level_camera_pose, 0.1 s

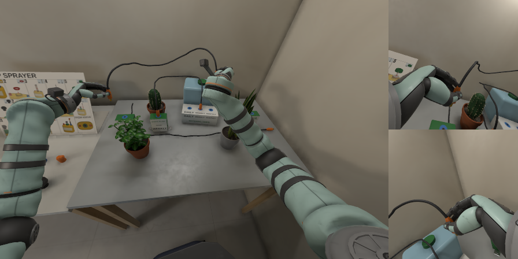R 106 218 522, -31 37 88, 89 -21 40, 9, tips 13 29 104, 21 50 106, 5 51 105. L -313 280 439, 78 35 51, 48 18 -86, 9, tips 14 -31 103, 19 -53 105, 4 -52 105. Base. Head -16 34. Camera 516, 5 73 69, 100 -7 0
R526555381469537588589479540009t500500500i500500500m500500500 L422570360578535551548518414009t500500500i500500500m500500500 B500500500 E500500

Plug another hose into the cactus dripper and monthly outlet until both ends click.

R527567385473532591591478535000t502516494i498491497m500491496 L422575362578531554550518416000t502484493i499510497m500510496
